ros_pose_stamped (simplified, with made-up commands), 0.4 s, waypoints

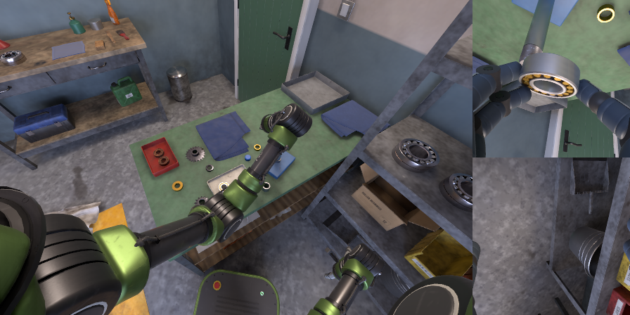R 288 -399 722, 32 -27 -91, 68 -60 42, 126, tips 0 -75 146, 12 74 147, -12 74 147. L 669 -72 1067, 53 -22 -82, 24 97 -10, 40, tips 0 29 144, 12 -33 147, -12 -25 146. Base. Camera 106 9 1642, 58 9 -81, 15 -99 0
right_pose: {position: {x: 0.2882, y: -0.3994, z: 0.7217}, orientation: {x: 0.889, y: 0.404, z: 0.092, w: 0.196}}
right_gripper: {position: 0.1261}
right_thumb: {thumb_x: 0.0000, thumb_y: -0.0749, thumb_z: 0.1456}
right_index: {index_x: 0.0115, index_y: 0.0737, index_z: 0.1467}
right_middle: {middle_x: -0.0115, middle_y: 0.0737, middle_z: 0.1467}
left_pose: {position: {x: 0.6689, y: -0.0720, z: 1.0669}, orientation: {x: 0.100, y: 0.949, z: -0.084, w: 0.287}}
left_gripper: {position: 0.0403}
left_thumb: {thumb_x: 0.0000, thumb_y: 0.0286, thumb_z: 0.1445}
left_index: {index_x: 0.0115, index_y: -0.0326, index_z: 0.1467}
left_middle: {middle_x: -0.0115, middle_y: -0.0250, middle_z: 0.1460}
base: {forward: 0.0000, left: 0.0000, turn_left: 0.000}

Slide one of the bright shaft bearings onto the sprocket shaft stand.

right_pose: {position: {x: 0.2882, y: -0.3992, z: 0.7218}, orientation: {x: 0.889, y: 0.404, z: 0.092, w: 0.196}}
right_index: {index_x: 0.0115, index_y: 0.0736, index_z: 0.1467}
right_middle: {middle_x: -0.0115, middle_y: 0.0736, middle_z: 0.1467}
left_pose: {position: {x: 0.6895, y: -0.1077, z: 1.0554}, orientation: {x: 0.143, y: 0.943, z: -0.100, w: 0.283}}
left_gripper: {position: 0.0250}
left_thumb: {thumb_x: 0.0000, thumb_y: 0.0107, thumb_z: 0.1395}
left_index: {index_x: 0.0115, index_y: -0.0111, index_z: 0.1407}
left_middle: {middle_x: -0.0115, middle_y: -0.0145, middle_z: 0.1430}
base: {forward: 0.0001, left: 0.0000, turn_left: 0.000}
